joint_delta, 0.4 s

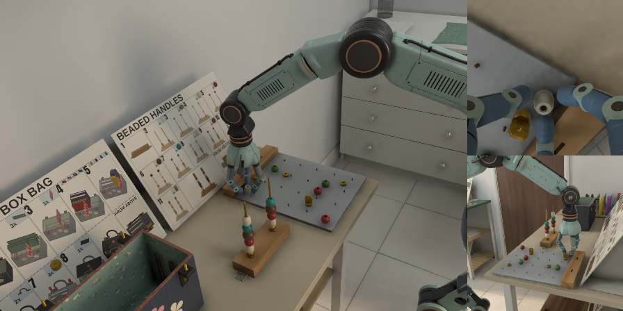R joints 0 54 63 0 55 13, 623 2 836, -1 0 -100, 98 -22 -1, 27, tips 0 -22 147, 19 11 146, -19 11 146. Torso joints 270. Base. Camera 232 906 1610, 35 -75 -56, -93 -36 -10

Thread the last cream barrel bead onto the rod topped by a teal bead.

R500500500500500500486t500509500i494496500m506496500 B500500500
